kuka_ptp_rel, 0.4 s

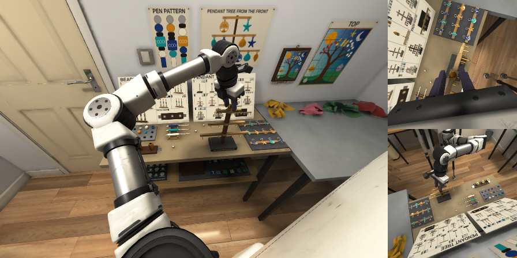R joints -11 109 72 96 72 84 -10, 617 -394 250, 6 -36 -93, -99 -16 0, 32. Torso joints 523. Base. Camera 246 -37 543, 68 -33 -66, -44 -90 0

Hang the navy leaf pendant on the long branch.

PTP_REL {A1 -0.71, A2 1.14, A3 -1.66, A4 -0.65, A5 -1.47, A6 1.50, A7 0.46}
